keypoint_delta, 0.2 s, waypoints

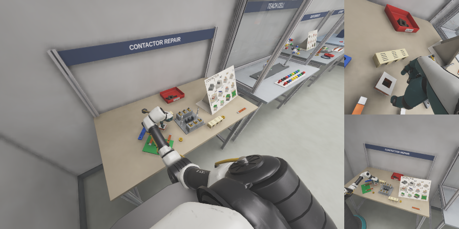R -53 642 535, 0 100 0, 37 0 93, 38, tips 15 10 125, 15 83 125, 6 44 74, -10 40 66, -21 39 59. Base. Head -32 46. Camera 709, 0 72 69, 100 0 0

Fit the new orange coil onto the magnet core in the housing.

R500510500499500496501500504t500500500i500500500m500500500r500500499l500500500 B500501499
